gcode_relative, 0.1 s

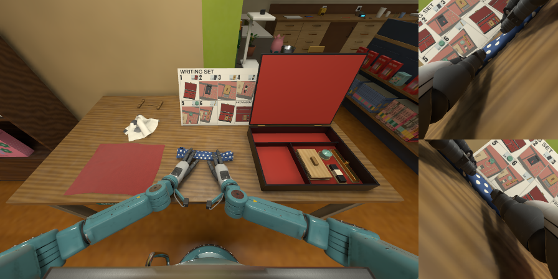R 458 -42 760, 40 6 -91, 90 14 41, 30, tips 55 104 74, 27 143 96, 5 153 102. L 472 103 758, 39 -12 -91, -87 26 -41, 31, tips 56 -104 74, 27 -146 94, 4 -154 101. Base. Head 0 49. Camera 145 0 1363, 66 0 -75, 0 -100 0

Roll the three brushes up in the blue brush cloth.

T1 G91 G1 X-3.0 Y0.1 Z0.5 A0.0 B0.0 C0.0 S29.5
T2 G91 G1 X-2.9 Y-0.2 Z-0.1 A0.0 B0.0 C0.0 S31.1
T2 M100 (index) -0.4 1.9 3.4
